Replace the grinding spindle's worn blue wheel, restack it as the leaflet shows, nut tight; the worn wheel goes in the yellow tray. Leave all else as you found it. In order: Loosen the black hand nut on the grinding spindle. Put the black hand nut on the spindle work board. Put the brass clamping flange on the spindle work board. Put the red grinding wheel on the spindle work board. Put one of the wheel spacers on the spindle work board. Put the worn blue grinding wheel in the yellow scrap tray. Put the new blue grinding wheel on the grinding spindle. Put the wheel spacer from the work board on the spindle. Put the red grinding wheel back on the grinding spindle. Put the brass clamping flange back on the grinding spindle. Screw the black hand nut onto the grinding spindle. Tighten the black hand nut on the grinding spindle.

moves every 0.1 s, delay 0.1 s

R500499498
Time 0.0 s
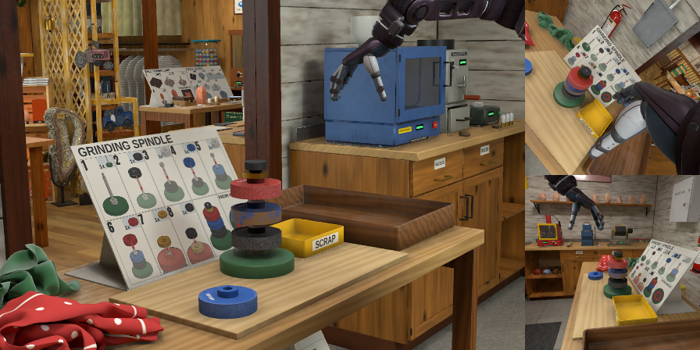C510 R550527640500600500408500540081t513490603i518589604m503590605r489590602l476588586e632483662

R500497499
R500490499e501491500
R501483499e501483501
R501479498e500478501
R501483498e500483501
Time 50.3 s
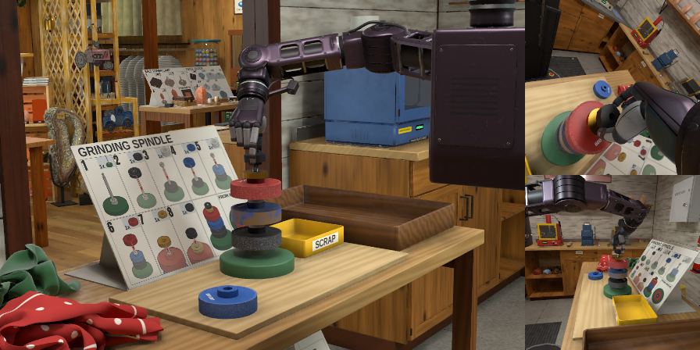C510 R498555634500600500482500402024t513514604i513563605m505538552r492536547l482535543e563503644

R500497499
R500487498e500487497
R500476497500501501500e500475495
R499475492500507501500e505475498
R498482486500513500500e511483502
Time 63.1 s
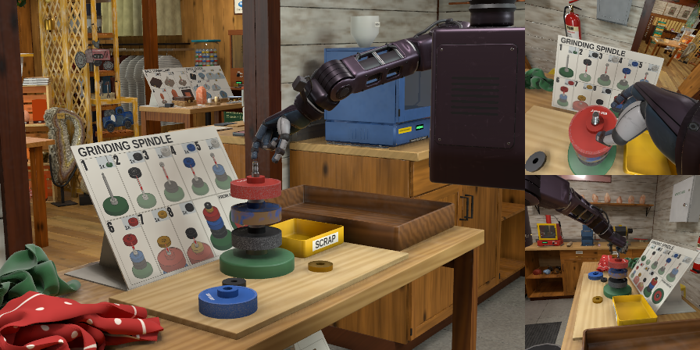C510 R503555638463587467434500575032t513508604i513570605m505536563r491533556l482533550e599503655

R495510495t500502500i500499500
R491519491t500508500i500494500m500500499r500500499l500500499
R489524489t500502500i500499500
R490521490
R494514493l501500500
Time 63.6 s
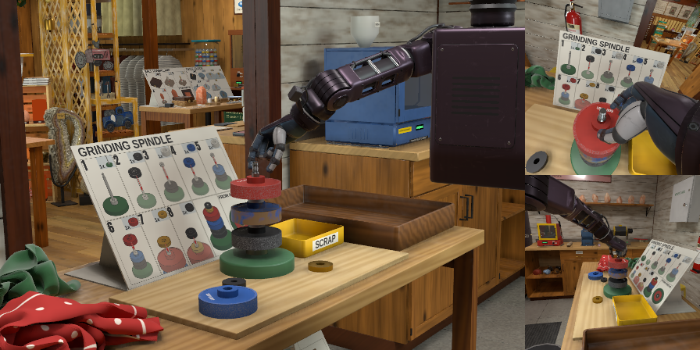C510 R501561635463587467433500575026t513513605i513566606m505536562r491533555l482533550e594506655

R498507496t500506500i500493500m500500501
Rt500512500i500488500
R500502499i500488500
R500502499t500505499i500494499
Rt501518494i502480493m500500498r500501498l500500499
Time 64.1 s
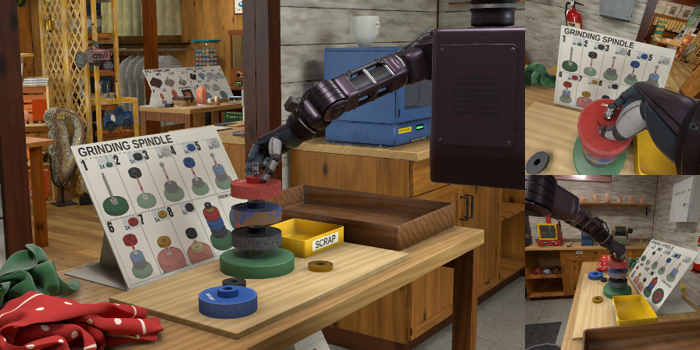C510 R499565634463587467434500575019t513518605i513562606m505536563r491533555l482533550e592508654

Rt503532487i505467485m500500497r500500497l500500498
Rt503535485i506465483
Rt503537483i506464482m500500497r500500498l501500498
R500498498m500500497r500500498l501500498
R500492498i506463482r500500498
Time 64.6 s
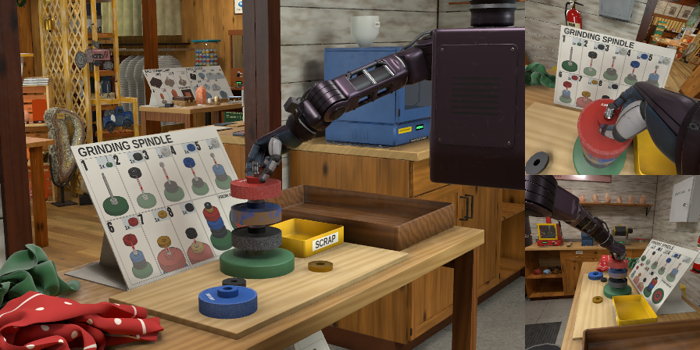C510 R499565634462587467434500575016t514520604i513559605m506536559r492534552l483533547e592508654

R500481499t503533486i505466484m500500497r500500498l500500498
R500467499t504527490i504470488r500500498e507480499
R501457499t506531487i505468486m500500497r500500498l500500498e508476498
R501451498t506535484i506465483r500501498l500501498e508475497
R503452491500499500500t506537483i507463482m500501498e507476496
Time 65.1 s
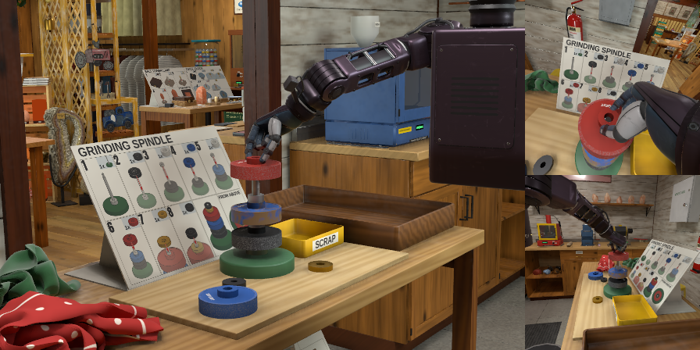C510 R499553634463587467434500575016t512520604i512559605m506536555r492533549l482533544e593502654

R507456478500498500500
R511466464500497500500m500501499r500501499l500501499
R515477453500496500500
R516498453500495500500
R513523461500495500500e490507500
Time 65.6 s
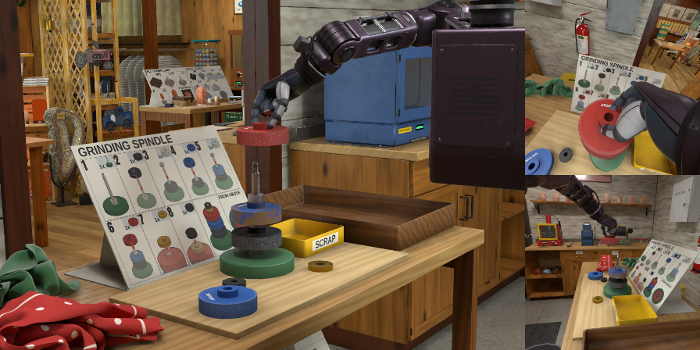C510 R504537620464586465431500572016t512520604i513560605m506538553r492535547l482535543e595493652

R509544471500495500500r500501499e486518502
R507554478500495500500e485527503
R506555482500496500500e487533504
R506555482500496500500e487537503
R506554482500496500500e487538501
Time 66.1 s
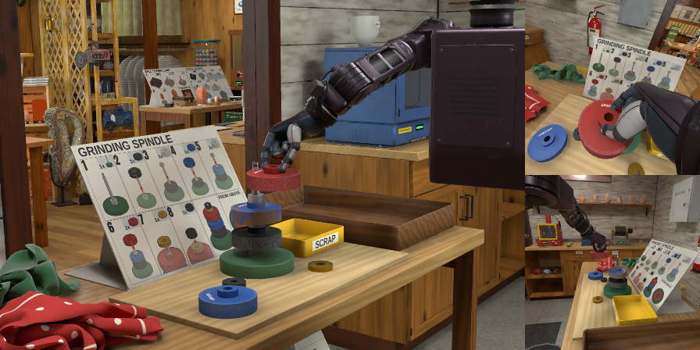C510 R508559609467587463426500567016t512520604i513560605m506538553r492536547l482535542e589502653

R506555482500496500500
R507555482500496500500e488539497
R506554483500496500500e489538495
R506551485500497500500e491535494
R504546489500498500500e494534493
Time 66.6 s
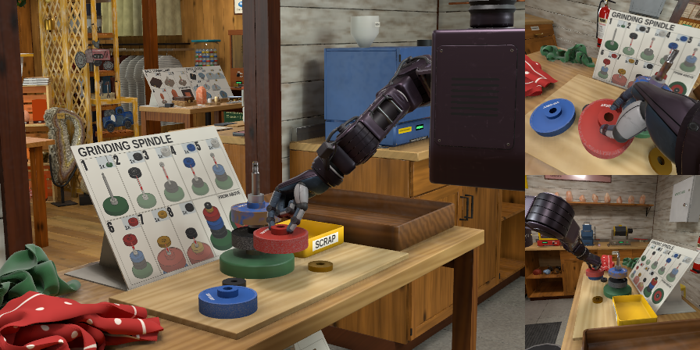C510 R511585601469587461421500562016t512520604i513560605m506538553r492536547l482535542e582520652

R503537493e497527494
R502530496500499500500e498520495
R501521498
R500515499
R500508499
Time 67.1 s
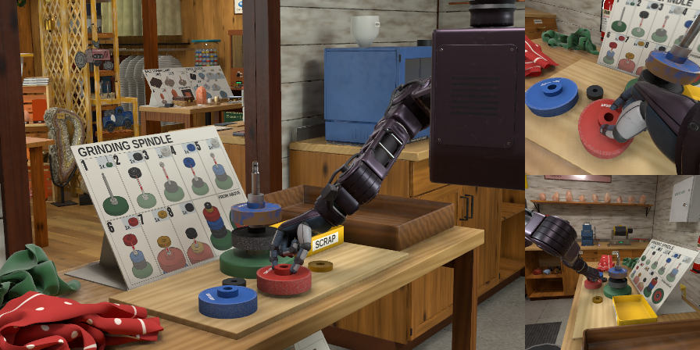C510 R512601598470587460420500560016t512520604i513560605m506538553r492536547l482535542e580533650

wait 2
Rt504528490i505471489
Rt501510498i501489498
R501499499t500499500i501501500
R501498499t500497500i501503500
R500492499t501495500i501504500
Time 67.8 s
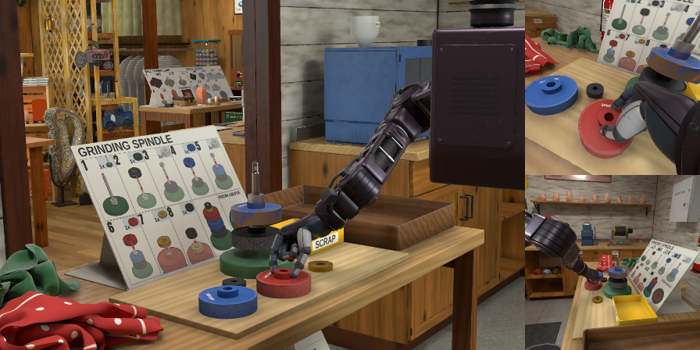C510 R512602598470587460420500560019t512519604i512562605m506538553r492536547l482535542e580534649

R500485499t500488500i500510500m500499504r500498502l500499501
R501475503t500491500m500500505r500498505l500499504
R502466507500501500500t500496500i500503500m500500505r500499504e507474507
R503458516500502500500i500498500m500500505r500500506l501499505
R504454524500503500500m500499504
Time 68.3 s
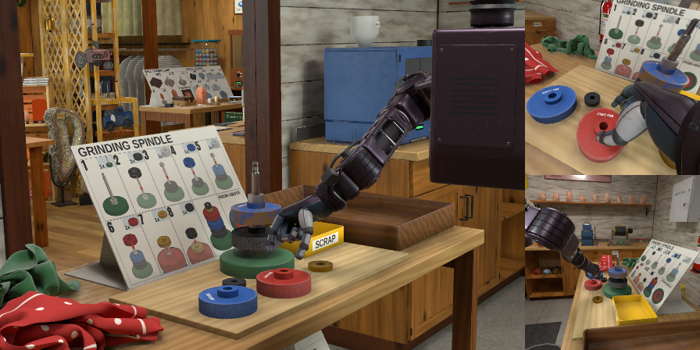C510 R512592600469587460421500561033t512509604i513571605m506537558r492534551l482534546e582528651

R505451529500503500500m500499503r500500504l500499503
R506450531500503500500
R506449530500502500500l500500501e536461504
R506450530500503500500
R505450530
